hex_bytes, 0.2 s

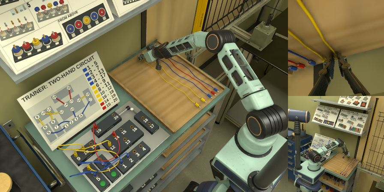R -3 1177 1191, -47 70 54, -76 0 -66, 13. Base. Camera 1208, 1 80 61, 100 -1 0

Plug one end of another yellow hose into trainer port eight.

7AF8047827F2808813FF8800800800
